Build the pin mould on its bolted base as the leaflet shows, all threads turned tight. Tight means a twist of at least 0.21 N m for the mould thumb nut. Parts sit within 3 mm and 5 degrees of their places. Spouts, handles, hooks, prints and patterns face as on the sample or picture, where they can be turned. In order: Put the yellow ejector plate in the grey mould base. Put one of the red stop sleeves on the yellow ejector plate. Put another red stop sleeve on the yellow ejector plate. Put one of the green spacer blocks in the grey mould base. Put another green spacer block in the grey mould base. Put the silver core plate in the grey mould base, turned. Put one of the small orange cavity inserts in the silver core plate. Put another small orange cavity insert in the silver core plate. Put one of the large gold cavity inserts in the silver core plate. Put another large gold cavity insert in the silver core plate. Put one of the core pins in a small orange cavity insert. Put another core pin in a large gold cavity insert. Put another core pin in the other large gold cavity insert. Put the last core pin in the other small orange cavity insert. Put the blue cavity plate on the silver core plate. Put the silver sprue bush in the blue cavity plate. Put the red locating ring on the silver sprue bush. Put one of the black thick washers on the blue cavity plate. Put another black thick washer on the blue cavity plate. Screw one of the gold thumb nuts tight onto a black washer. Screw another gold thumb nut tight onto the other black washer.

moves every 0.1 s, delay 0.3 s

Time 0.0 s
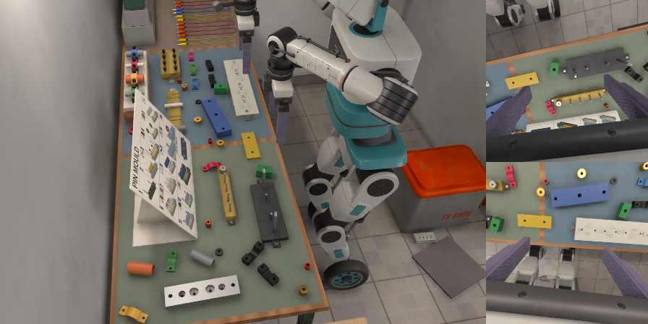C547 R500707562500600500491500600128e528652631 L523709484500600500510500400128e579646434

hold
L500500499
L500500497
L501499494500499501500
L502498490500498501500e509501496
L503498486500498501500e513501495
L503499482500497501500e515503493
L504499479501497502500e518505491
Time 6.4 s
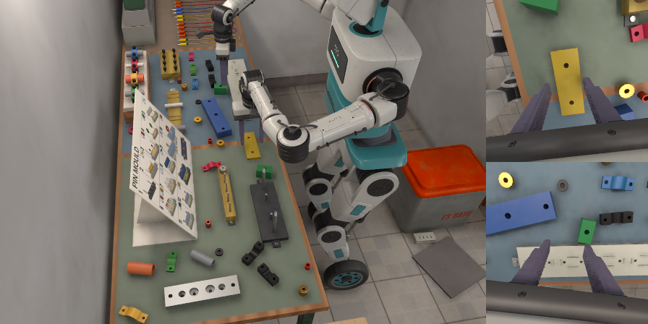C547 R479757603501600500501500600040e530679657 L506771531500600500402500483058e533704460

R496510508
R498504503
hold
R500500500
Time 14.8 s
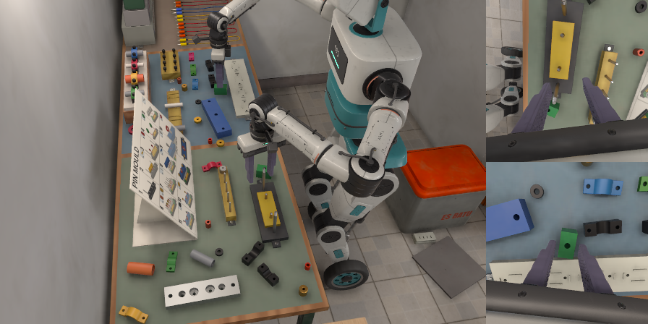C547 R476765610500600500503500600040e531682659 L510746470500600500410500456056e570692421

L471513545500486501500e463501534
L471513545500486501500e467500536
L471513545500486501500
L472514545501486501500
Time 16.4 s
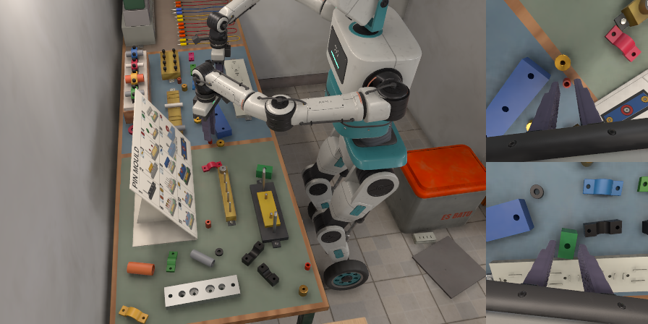C547 R476766610500600500503500600040e531682659 L469770536500600499465500406027e526700487

L499503500
L499507501
L499511501
L499514500
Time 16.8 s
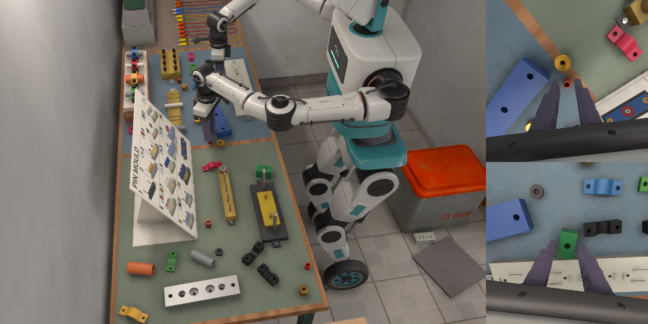C547 R476766610500600500503500600040e531682659 L469771536500600500465500406027e526700487

L500512500
L500507500
L500503500
hold
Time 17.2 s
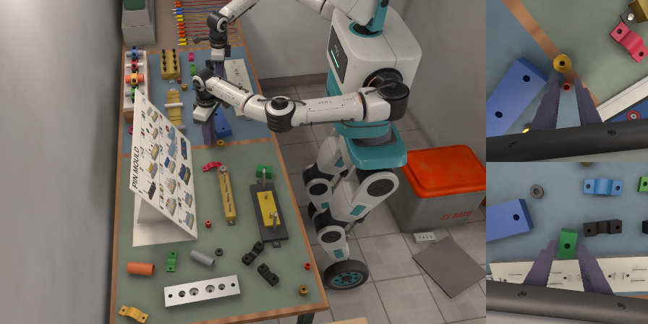C547 R476766610500600500503500600040e531682659 L469776536500600500465500406027e526703488

L500500500500500500474
hold
hold
hold
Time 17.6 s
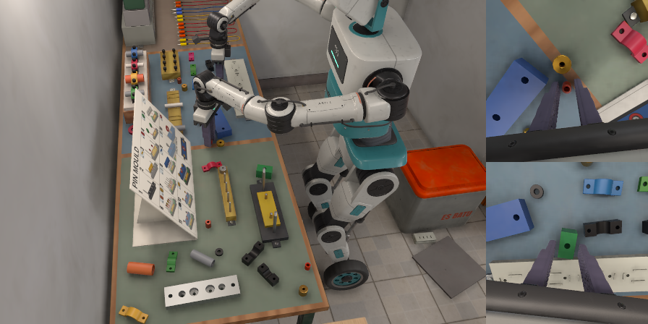C547 R476766610500600500503500600040e531682659 L469777536500600500465500406027e526703488

L500499500
L500494500
L501487499
L503477495
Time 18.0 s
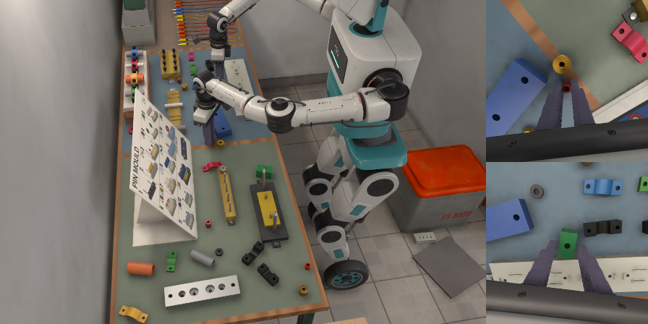C547 R476766610500600500503500600040e531682659 L469776536500600500465500406015e526703488

L507468489
L515467479
L522472469e508487454
L527480462e512490450
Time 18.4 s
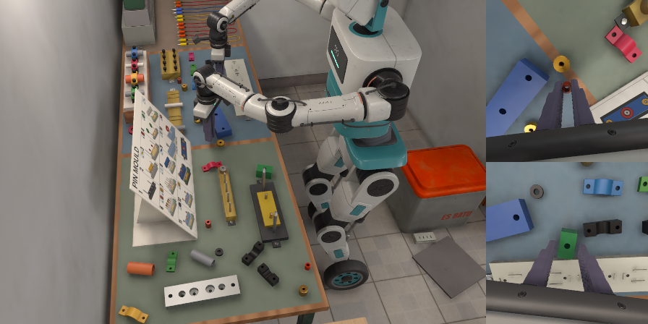C547 R476766611500600500503500600040e531682659 L470769535500600500465500406015e526701486

L529486458e516495451
L530489457e520496452
L530490458
L530490458
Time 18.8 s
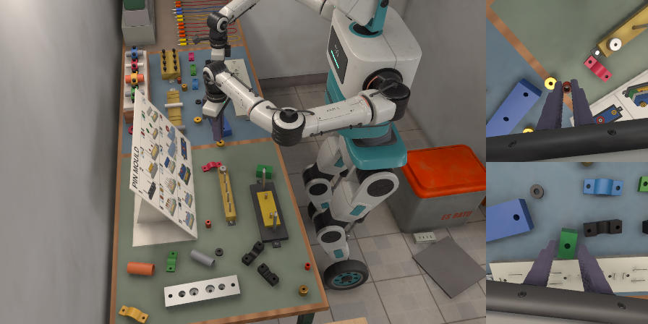C547 R476766610500600500503500600040e531681659 L481757518499600500465499406015e531695462

L529489458
L530490457
L530489457
L530489458
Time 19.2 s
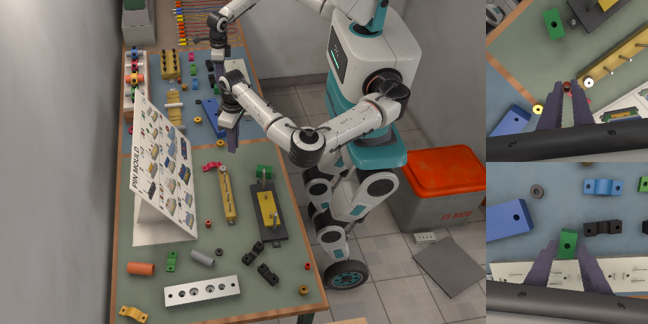C547 R476766610500600500503500600040e531682659 L493753502499600500465500406015e539694447

L530490458
L528493459e539496473
L526498462e539497477
L521512471e533502483
